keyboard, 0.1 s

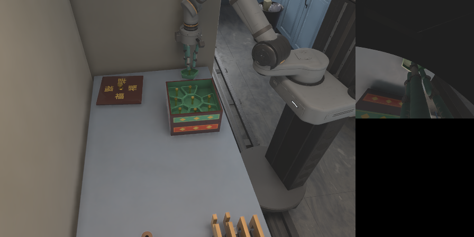R 60 790 1120, 0 100 0, 28 0 96, 28. Base. Camera 856, 0 73 69, 100 0 0

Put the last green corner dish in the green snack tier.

> d1 f4
